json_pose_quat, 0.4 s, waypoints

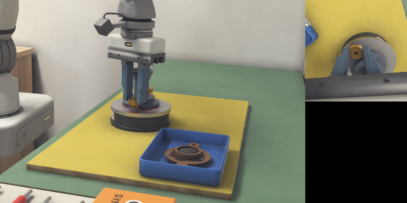R 510 -243 85, 0 -1 -100, -89 46 -1, 25. Camera 694 -1129 325, -16 95 -27, 98 18 4
{"arm": {"position": [0.510, -0.243, 0.085], "rotation": [0.000, -0.519, 0.855, -0.003], "gripper": 0.025}}

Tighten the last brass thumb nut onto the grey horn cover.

{"arm": {"position": [0.509, -0.243, 0.086], "rotation": [0.000, -0.352, 0.936, -0.002], "gripper": 0.000}}
